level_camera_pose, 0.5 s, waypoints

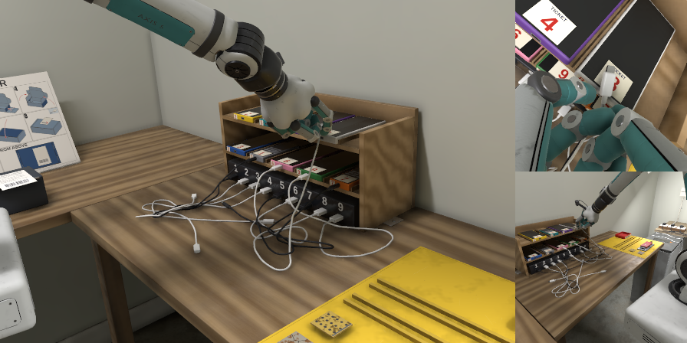R 90 267 939, 49 70 52, 56 21 -80, 18, tips 0 -21 144, -21 7 90, 9 13 147, 14 2 115, 10 -9 116. Base. Camera 459, -2 34 94, 100 7 0
R523567485549570552556521420018t500500500i500500500m500500500r500500500l500500500 B500500500

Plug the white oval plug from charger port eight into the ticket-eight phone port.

R524569485550569553556521420018t500501499i501500503r499496496l502504495
